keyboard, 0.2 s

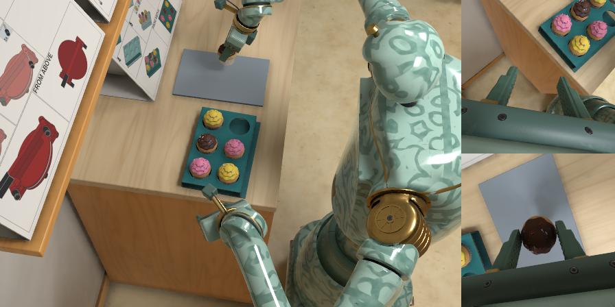R 17 1218 1103, -35 93 10, 29 0 96, 51. L -10 1168 560, -28 79 55, 89 0 46, 60. Base. Camera 1326, 2 85 53, 100 -2 0

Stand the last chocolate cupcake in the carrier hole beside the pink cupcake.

R> d7 s40 q3 x1
